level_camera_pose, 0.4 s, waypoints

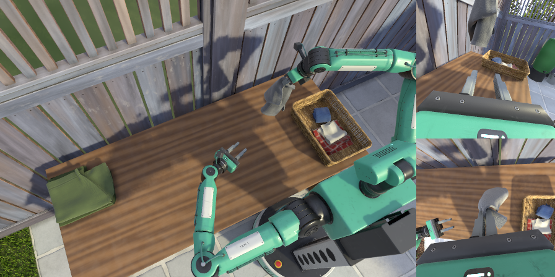R 339 1006 748, -30 93 23, 80 11 59, 4. L 161 1249 548, 70 15 69, 70 -1 -71, 36. Base. Camera 2326, 1 90 43, 100 -1 0
R585752437470593523580511559004 L540812387570515569570499429036 B500500500

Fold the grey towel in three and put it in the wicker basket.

R584745431471593523580511560002
